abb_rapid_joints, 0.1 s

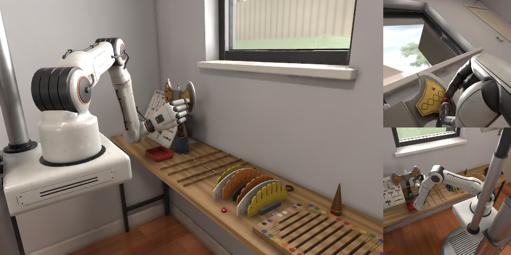R joints -51 70 91 127 -142 106, 640 324 281, 98 11 15, 2 -87 50, 3, tips 24 48 156, 26 81 157, 10 64 89, -15 61 79, -32 60 72. Torso joints 585. Base. Camera -50 -785 555, 51 81 -29, 84 -55 -4
MoveAbsJ [-50.7,70.0,90.9,127.1,-141.9,105.6], vmax, fine, tool0;
g_MoveTo 2.8;
Set_thumb [24.3,48.4,155.6];
Set_index [25.6,81.3,157.2];
Set_middle [9.5,63.8,88.9];
Set_ring [-14.7,61.1,79.4];
Set_little [-31.6,59.9,72.1];
Set_torso [584.5];
Set_base [0.0,0.0,0.0];

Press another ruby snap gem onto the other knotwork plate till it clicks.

g_MoveTo 3.4;
Set_thumb [24.3,47.4,155.6];
Set_index [25.6,82.3,157.2];
Set_middle [9.5,63.8,89.3];
Set_ring [-14.2,61.5,79.6];
Set_little [-30.7,59.4,72.4];
Set_base [-0.1,0.0,0.0];
